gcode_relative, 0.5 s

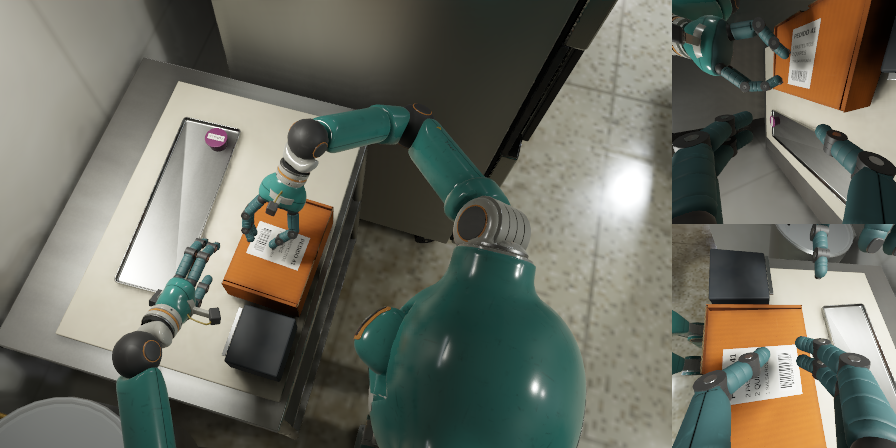R 432 -147 162, 22 58 -78, 97 -6 23, 28, tips 0 -24 146, 12 20 147, -12 21 148. L 498 -47 205, 0 -85 -53, 0 53 -85, 69, tips 0 44 146, 12 -42 147, -12 -43 147. Base. Camera 173 193 1186, 12 -37 -92, -95 -32 1

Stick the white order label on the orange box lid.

T1 G91 G1 X0.1 Y-65.2 Z46.3 A0.0 B0.0 C0.0 S49.4
T1 M100 (thumb) 0.0 -13.9 0.2
T1 M100 (index) 0.0 15.1 -0.4
T1 M100 (middle) 0.0 14.4 0.2
T2 G91 G1 X0.0 Y0.0 Z0.0 A0.0 B0.0 C0.0 S69.9
